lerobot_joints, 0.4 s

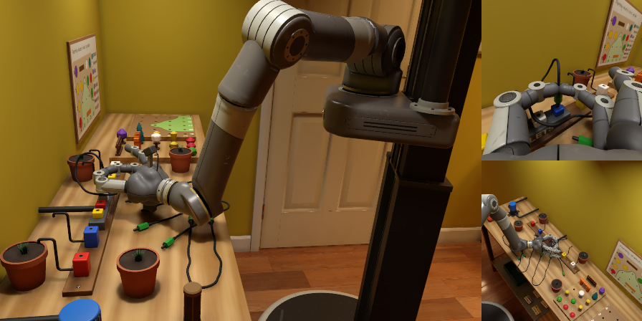R joints -59 79 -19 98 95 -89 120, 677 237 94, 97 -24 5, -24 -97 0, 0, tips 0 -17 158, 30 94 176, 0 4 161, -30 94 177. Torso joints 828. Camera 190 1060 481, 17 -92 -35, -98 -20 6
{"j1.pos": -58.8, "j2.pos": 79.2, "j3.pos": -19.0, "j4.pos": 98.2, "j5.pos": 95.3, "j6.pos": -88.7, "j7.pos": 119.7, "grip.pos": 0, "thumb_x.pos": 0.0, "thumb_y.pos": -16.9, "thumb_z.pos": 158.5, "index_x.pos": 30.3, "index_y.pos": 93.7, "index_z.pos": 176.1, "middle_x.pos": 0.0, "middle_y.pos": 4.4, "middle_z.pos": 161.4, "ring_x.pos": -30.3, "ring_y.pos": 94.2, "ring_z.pos": 176.8, "t1.pos": 827.8}

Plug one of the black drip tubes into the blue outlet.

{"j1.pos": -59.0, "j2.pos": 80.1, "j3.pos": -18.8, "j4.pos": 97.6, "j5.pos": 95.8, "j6.pos": -88.9, "j7.pos": 119.9, "grip.pos": 0, "thumb_x.pos": 0.0, "thumb_y.pos": -2.4, "thumb_z.pos": 149.5, "index_x.pos": 30.3, "index_y.pos": 93.9, "index_z.pos": 175.9, "middle_x.pos": 0.0, "middle_y.pos": -18.7, "middle_z.pos": 144.4, "ring_x.pos": -30.3, "ring_y.pos": 93.5, "ring_z.pos": 176.9, "t1.pos": 827.7}
